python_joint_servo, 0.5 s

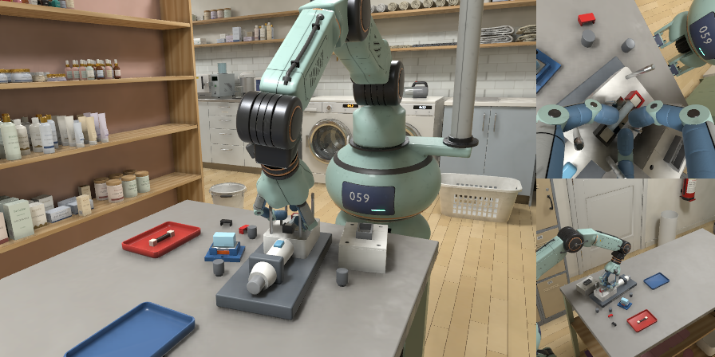R joints -1 53 62 -9 94 -117, 473 -26 882, -60 -16 -78, -46 87 17, 16, tips 0 -16 133, 11 6 130, -17 9 133. Torso joints 256. Base. Camera 1120 284 1145, -85 -47 -26, -48 88 -3
arm.servo_j([-0.023, 0.926, 1.090, -0.151, 1.632, -2.046])
arm.gripper.move(0.016)
arm.move_thumb(0.000, -0.016, 0.133)
arm.move_index(0.011, 0.006, 0.130)
arm.move_middle(-0.017, 0.009, 0.133)
torso.move(0.256)
base.move(0.000, 0.000, 0.000)

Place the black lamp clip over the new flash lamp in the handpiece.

arm.servo_j([0.017, 0.652, 1.327, -0.125, 1.474, -1.961])
arm.move_index(0.014, 0.008, 0.133)
arm.move_middle(-0.014, 0.008, 0.132)
